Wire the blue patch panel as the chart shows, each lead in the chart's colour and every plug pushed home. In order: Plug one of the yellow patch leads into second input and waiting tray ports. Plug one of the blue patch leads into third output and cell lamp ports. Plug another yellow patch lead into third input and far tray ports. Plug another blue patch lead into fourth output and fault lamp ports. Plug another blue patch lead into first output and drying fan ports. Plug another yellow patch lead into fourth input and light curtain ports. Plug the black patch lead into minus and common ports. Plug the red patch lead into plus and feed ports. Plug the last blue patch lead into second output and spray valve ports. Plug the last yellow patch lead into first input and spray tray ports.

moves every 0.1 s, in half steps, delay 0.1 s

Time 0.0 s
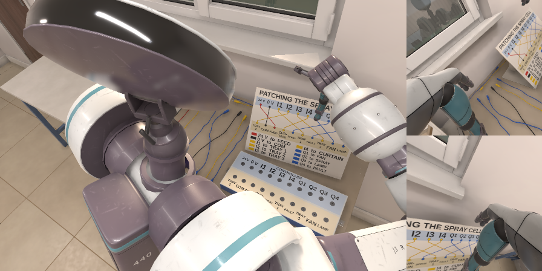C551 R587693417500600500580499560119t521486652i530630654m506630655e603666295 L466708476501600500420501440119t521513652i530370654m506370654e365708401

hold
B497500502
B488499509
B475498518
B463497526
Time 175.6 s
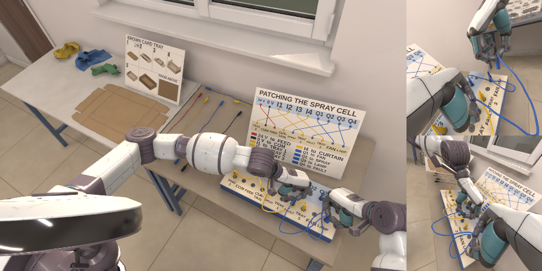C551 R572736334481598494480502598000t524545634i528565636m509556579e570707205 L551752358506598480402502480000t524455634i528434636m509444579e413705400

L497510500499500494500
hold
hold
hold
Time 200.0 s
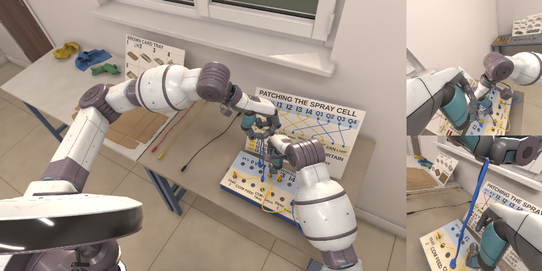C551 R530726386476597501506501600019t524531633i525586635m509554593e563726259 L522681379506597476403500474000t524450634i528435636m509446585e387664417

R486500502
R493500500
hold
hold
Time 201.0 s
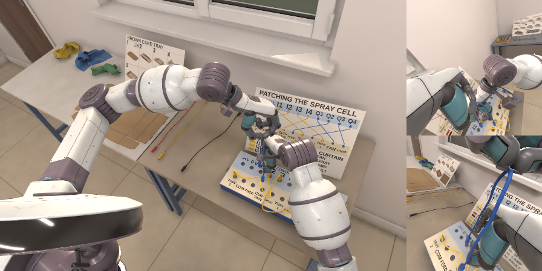C551 R525726386476597501506500600012t524535633i526581635m509554593e561727261 L522681379506597476403500474000t524450634i528435636m509446585e387664417

R484498501t500501500i500495500
Rt500502500i501495500
Rt500503500i501495500
Rt500503500i501495500
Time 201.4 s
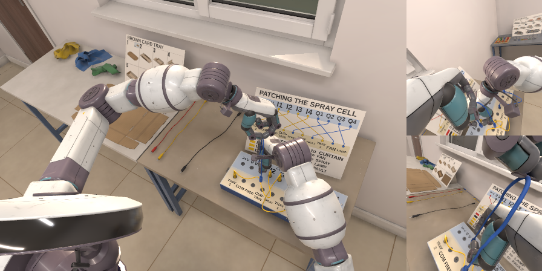C551 R522725386476597501506500600007t524537633i527575635m509554593e561728262 L522681379506597476403500474000t524450634i528435636m509446585e387664417

Rt500504500i500495500
Rt500504500i500495500
Rt500504500i500495500
Rt500504500i501495500
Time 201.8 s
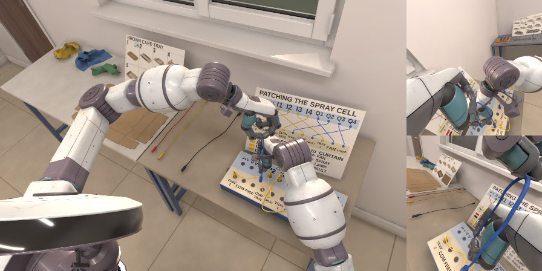C551 R522725386476597501506500600000t524541633i527569635m509554593e561728262 L522681379506597476403500474000t524450634i528435636m509446585e387664417

Rt500504500i501495499
Rt500505500i501496499
Rt500505500
Rt500501499i500499499
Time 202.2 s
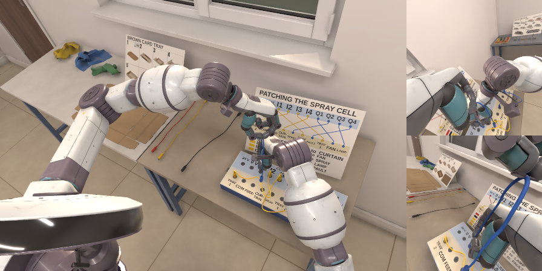C551 R522725386476597501506500600000t525545634i528565636m509554593e561728262 L522681379506597476403500474000t524450634i528435636m509446585e387664417

Rt500503498i500496498m500500498
Rt500505497i501494496m500499496
hold
R505494496m500500496 L495498504
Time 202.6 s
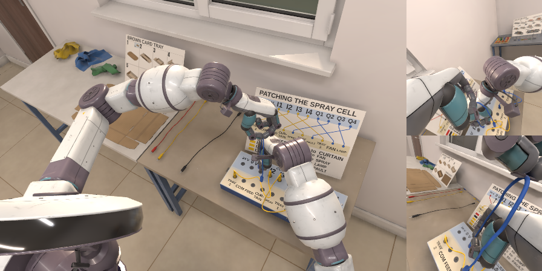C551 R522725386476597501506500600000t524545634i528565636m509554590e561728262 L522681379506597476403500474000t524450634i528435636m509446585e387664417

R514484491m500500496 L489496509
R525468483m500500496 L480494517e477492501
R533452479m500500496 L473494527e467492501
R536434477 L465492534
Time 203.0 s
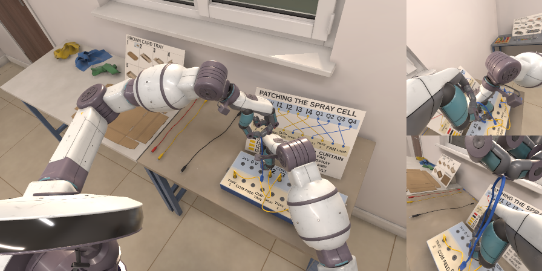C551 R526721383476597501506500600000t524545634i528565636m509554586e564724260 L519680382506597477403500474000t524450634i528435636m509446585e382663417

R534424478m500500496 L459492539
R526412482 L459486539500498500500
R519406487m500500497 L462484539500496500500
R514404491m500501498 L469480529500490500500
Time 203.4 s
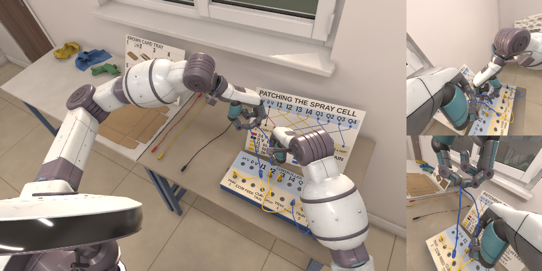C551 R532703379476597501506500600000t524545634i528565636m509554581e569715262 L511677390507597477404501473000t524450634i528435636m509446585e373663417

R510404493 L480472520499484502500
R509402491m500502498 L490466510502480501500
R510402493 L499466502502480501500e499468502
R506402495 L500476497500482500500
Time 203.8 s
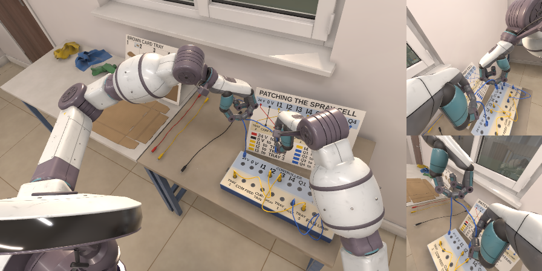C551 R534685377476597501506500600000t524545634i528565636m509555579e572707268 L507672394509597477407500463000t524450634i528435636m509446585e370660417

R501402498 L501482498500488500500
R495404504e526418526 L500492500
R490404507e525412523
R490412507e516424526
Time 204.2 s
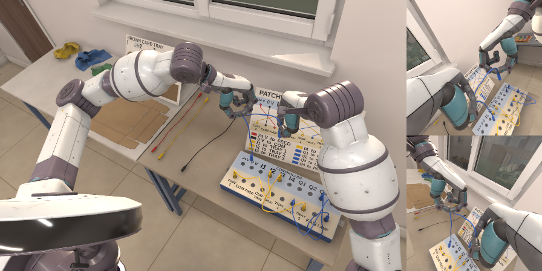C551 R534661377476597501506501600000t524545634i528565636m509556578e577688277 L507668394511597478411500455000t524450634i528435636m509446585e371656417

R487426508e514426518
R490446507e511442508
R495464504e504466508 L500500500500498500500
R499482502502500501500
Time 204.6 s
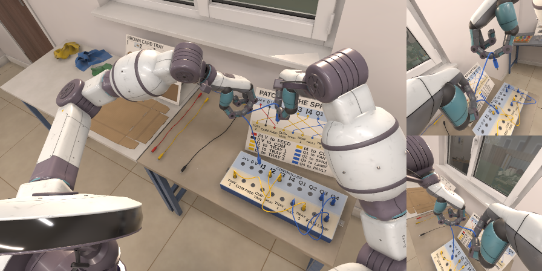C551 R532648378476597501506501600000t524545634i528565636m509556578e579677280 L507668394511597478411500455000t524450634i528434636m509446585e371656417

hold
hold
L500502500m500499499
Li501505497m500499498
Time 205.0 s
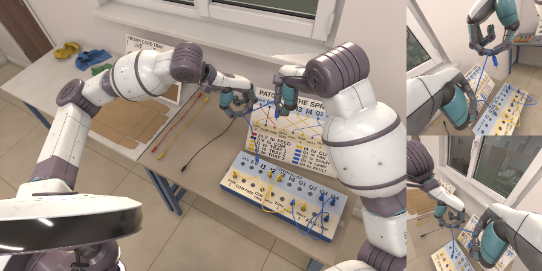C551 R532646379476597501506500600000t524545634i528565636m509556578e579675281 L507668393511597478411500455000t524450634i528434636m509446585e371656417

R500498500 Lt501495497m500499497
Lt501494497i501506497m500500496
Lt500494497
Lt500495497i500505497m500500498
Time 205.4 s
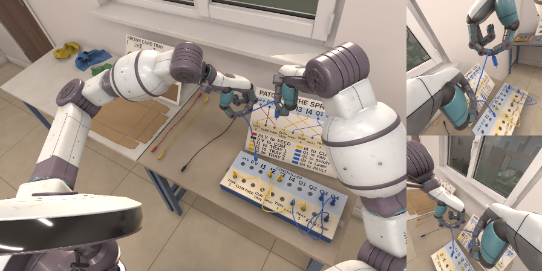C551 R532646379476597501506500600000t524545634i528565636m509556578e579675281 L507668393511597478411500455000t525450634i528435636m509445581e371656417

Lt500500498i500499498m500500502
Lt500511499i499488499m500500507
Lt500518500i498481500m500502510
Lt500517501i498483500m500501509
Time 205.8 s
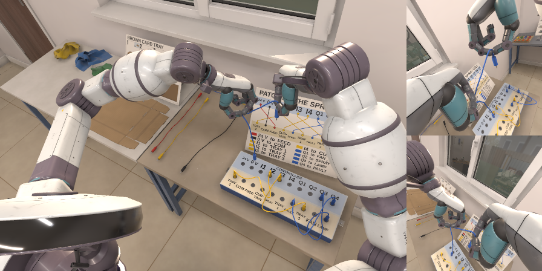C551 R532646379476597501506500600000t524545634i528565636m509556578e579675281 L507668394511597478411500454000t524456633i527428635m509445585e371656417

L500500500t500510501
Lt500504500
Lt500501499
hold
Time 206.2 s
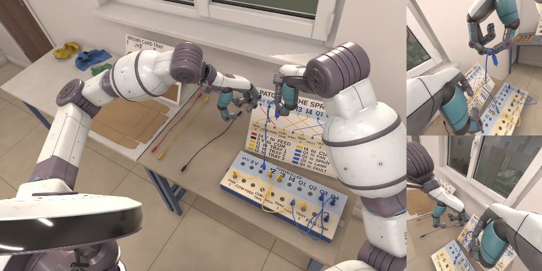C551 R532646379476597501506500600000t524545634i528565636m509556578e579675281 L507668394511597478411500454018t524469634i526415635m509446592e371656417

L500502500
hold
L500506500
L502510501
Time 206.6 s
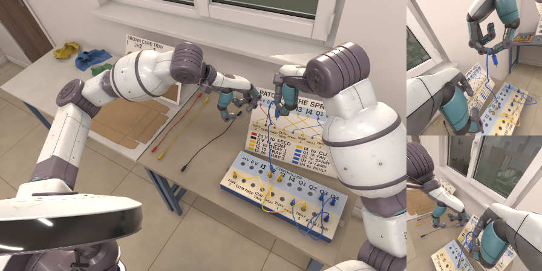C551 R532646379476597501506500600000t524545634i528565636m509556578e579675281 L507669394511597478411500454019t524470633i526414635m509446592e371656417

L503524502
L508538503
L511560505
L515576511e497534498
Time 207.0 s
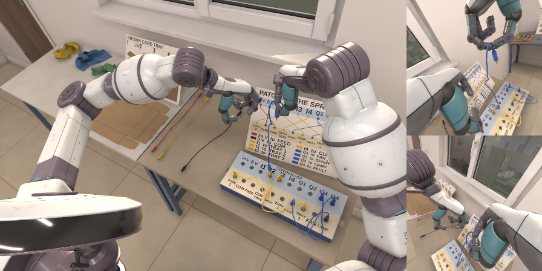C551 R532646379476597501506500600000t524545634i528565636m509556578e579675281 L508675394511597478411500454019t524470633i526414635m509446592e371661417

L515588511e495538496
L516590509e501542496
L516590505e504546495
L516586502e504542495
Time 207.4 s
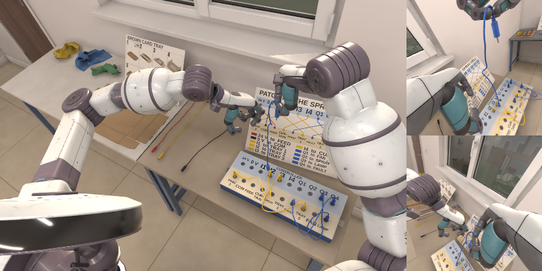C551 R532646379476597501506500600000t524545634i528565636m509556578e579675281 L511691396511597478411500455019t524470633i526414635m509446592e371667416

L514582498
L514580495
L513578492
L514576491
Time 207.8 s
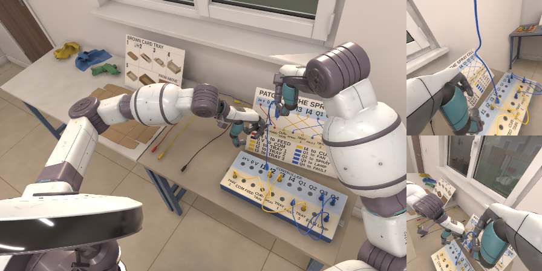C551 R532646379476597501506500600000t524545634i528565636m509556578e579676281 L514709396511597478411500455019t524470633i526414635m509446592e372677415

L511570491e506530492
L510558493
L506540495
L504528495
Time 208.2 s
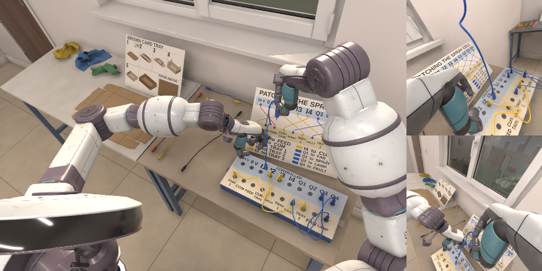C551 R532646379476597501506500600000t524545634i528565636m509556578e579675281 L517724394511597478411500455019t524470633i526414635m509446592e373684413

L503512500
hold
hold
hold
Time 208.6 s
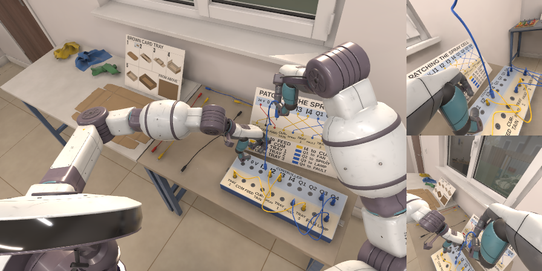C551 R532646379476597501506500600000t524545634i528565636m509556578e579675281 L518728394511597478411500454019t524470633i526414635m509446592e374686413

hold
hold
hold
hold
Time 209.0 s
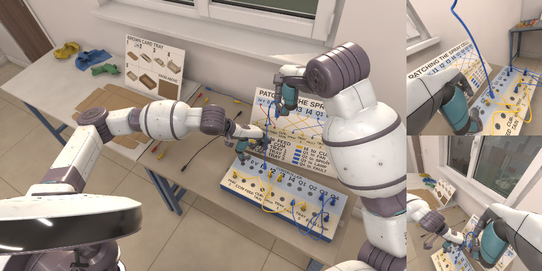C551 R532646379476597501506500600000t524545634i528565636m509556578e579675281 L518728394511597478411500454019t524470633i526414635m509446592e374686413

L503496500
L508492496498500499500
L513488489497500498500
L517488483494500498500
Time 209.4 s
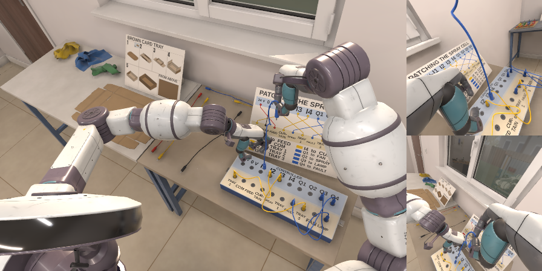C551 R532646379476597501506500600000t524545634i528565636m509556578e579675281 L519726393512597477411500454019t524470633i526414635m509446592e375686413

L519490477
L518494479498500499500
L513496482
L508498486
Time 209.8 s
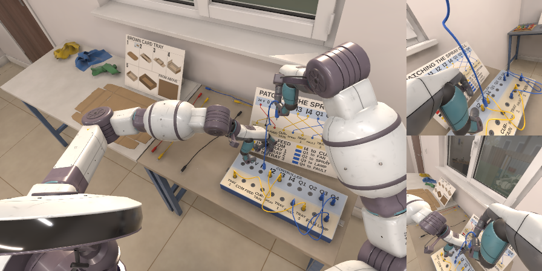C551 R532646379476597501506500600000t524545634i528565636m509556578e579675281 L523725388513596475411500454019t524470633i526414635m509446592e379687412

hold
hold
hold
L501500496t500497500i500503500
L503500490502500501500t500495500i500504500
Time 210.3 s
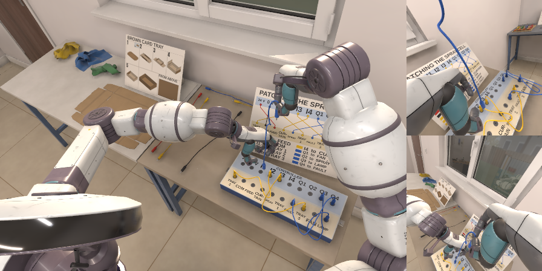C551 R532646379476597501506500600000t524545634i528565636m509556578e579675281 L523725387513596475411500454019t524470633i526414635m509446592e380687412

L505500484i500504500
L507500480503500502500t500497500i500504500e513494502
L507502483i501504500e513494502
L507500488t500498500i501504500
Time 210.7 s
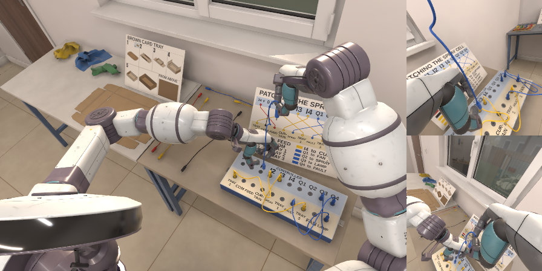C551 R532646379476597501506500600000t524545634i528565636m509556578e579675281 L524725384512596476411500454011t524465633i526419635m509446592e382687412

Lt500498500i501504501
Lt500497500i500504501
Lt500497500i500505500
Lt500497500i500505500
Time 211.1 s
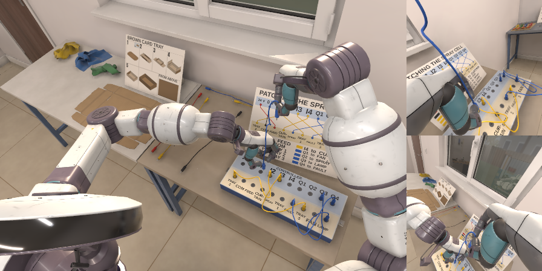C551 R532646379476597501506500600000t524545634i528565636m509556578e579675281 L525725383512597477411500454005t524462633i527425636m509446592e383686413

Lt500496500i501505500
Lt500496500i501505500
Lt500496500i501505500
Lt500496500i500504500
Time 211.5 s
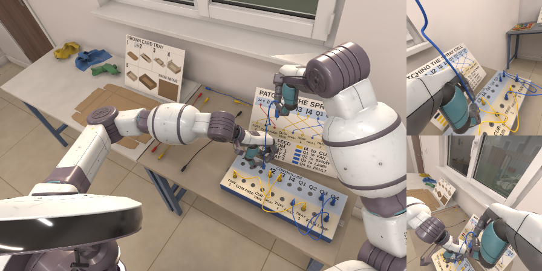C551 R532646379476597501506500600000t524545634i528565636m509556578e579675281 L525725383512597477411500454000t524458633i528431636m509446592e383686413

Lt500496500i500504500
Lt500495500i501505499
Lt500495499
Lt499498499i500502499
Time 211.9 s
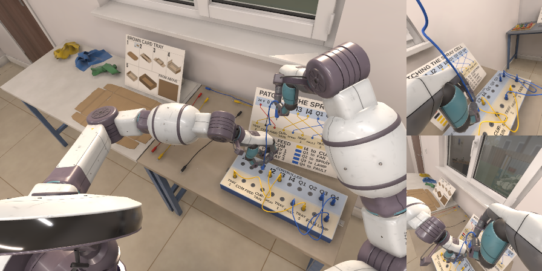C551 R532646379476597501506500600000t524545634i528565636m509556578e579675281 L525725383512597477411500454000t525455635i528434637m509446592e383686413

Lt500496497i500504497m500500499
Lt500494496i501506496m500501496
Lt500494497
R501502498 Lm500500496
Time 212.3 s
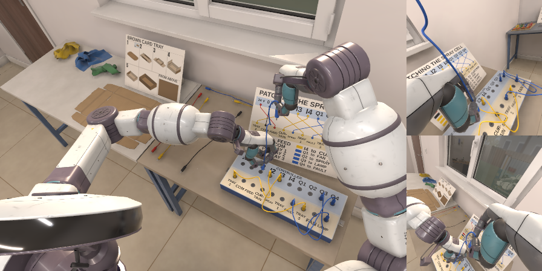C551 R532646379476597501506500600000t524545634i528565636m509556578e579675281 L525725383512597477411500454000t525455634i528434636m509447590e383686413

R510506493 Lm500500496
R523514485 Lm500500496
R540524475 Lm500500496
R554532463
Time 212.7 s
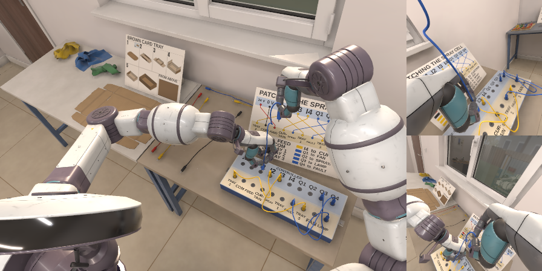C551 R535648376476597501506500600000t524545634i528565636m509556578e580678276 L525725383512597477411500454000t525455634i528434636m509447585e383686413

R569542453 Lm500500496
R577548449
R580550447
R579550446 Lm500498498
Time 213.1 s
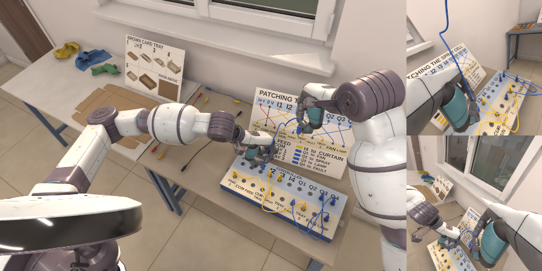C551 R550657367476597502506500600000t524545634i528565636m509556578e583684257 L525725382512597477411500454000t525455634i528434636m509447580e383686413

R579550446
R578550448 L501500498
R578552451 L510502497500502500500
R574556453497498500500 L522506494500506500500
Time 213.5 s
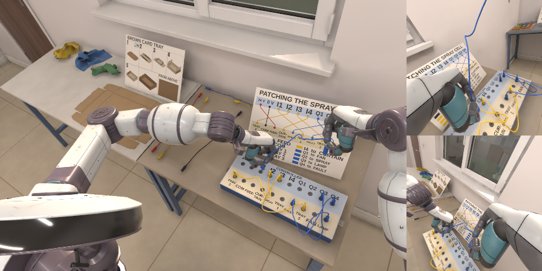C551 R567668355476597502506500600000t524545634i528565636m509556578e583688239 L525725382512597477411500455000t525455634i528434636m509445579e384686412

R560566462498494499500 L539510491502508501500
R543578472498492499500 L554512487503512502500
R525590483498488499500 L570514482503514502500
R513598492500486497500 L579516481503516502500e581498490
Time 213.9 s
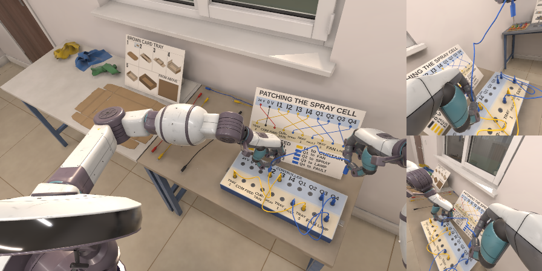C551 R578681348476597500502501600000t524545634i528565636m509556578e582691229 L532726380510597477408500460000t525455634i528434636m509445579e391687412

R504606498500484497500e486530472 L583518478503518502500e587494486
R500608500500482497500 L581518480504518501500e583498481
R499606502500484497500 L574522480503514500500e573506479
R499606502500486497500 L562530483503512500500e563508479
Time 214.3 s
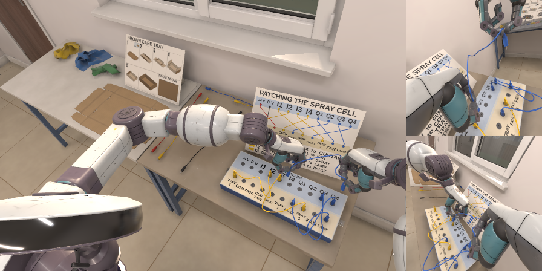C551 R580706347478598496488501599000t524545634i528565636m509556578e578700222 L552731375504598479404498474000t525455634i528434636m509445579e414687407

R497602500500488497500 L544538487502508501500
R497596500500490497500 L528544493503506500500
R497584500 L511550498
R499566502500498500500 L503546500
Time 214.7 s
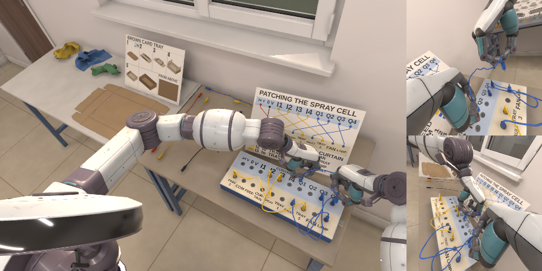C551 R579728347480598493480502598000t524545634i528565636m509556578e575706220 L560739373502598480402498480000t525455634i528434636m509445579e421691404

R500546500 L497540500
R500528500 L498530499
R498512499 L500518500
R498504499 L500510500
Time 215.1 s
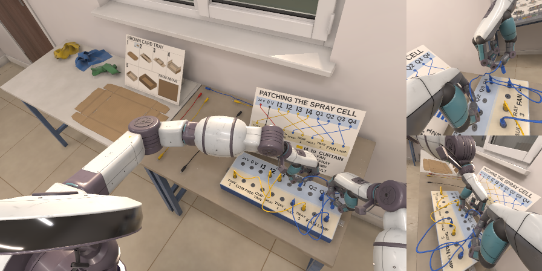C551 R579736347480598493479502598000t524545634i528565636m509556578e573709219 L560747373503598480402498480000t525455634i528434636m509445579e420695402

L500504500
hold
hold
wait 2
L503506502
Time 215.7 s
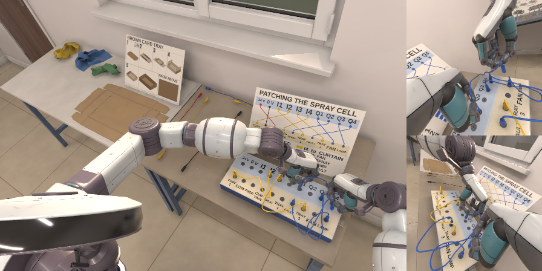C551 R579737347480598493480502598000t524545634i528565636m509556578e573709219 L560748373503598480402499480000t525455634i528434636m509445579e420695402

L508510503
L506512502
L504510501
L500512500e500500500
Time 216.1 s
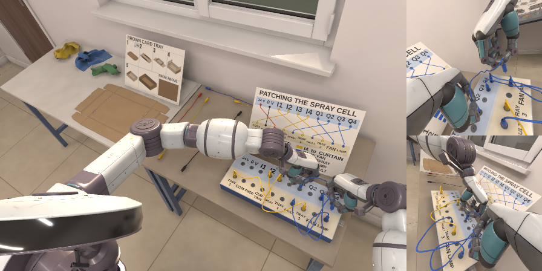C551 R579737347480598493480502598000t524545634i528565636m509556578e573709219 L561750374503598480402498479000t525455634i528434636m509445579e421696402

L498512499500500497500e494502501
L496512499501500491500
L491514499502500487500
L493514500501500488500
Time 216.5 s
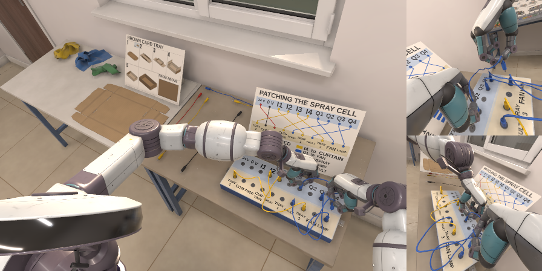C551 R579737347480598494480502598000t524545634i528565636m509556578e573709219 L561752373508598481402504480000t525455634i528434636m509445579e418698402

hold
L500506500
hold
hold
